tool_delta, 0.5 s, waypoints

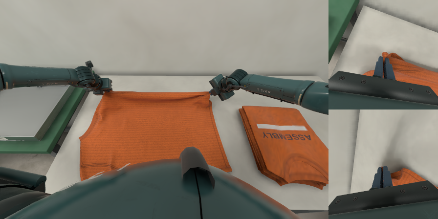R 252 490 528, -10 82 56, 55 51 -66, 4. L -301 475 533, -3 82 58, 100 -1 7, 5. Base. Head 10 50. Camera 1379, 0 77 64, 100 0 0

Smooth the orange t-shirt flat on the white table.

R472538482501499501497 L452494487499492503502 B500500500
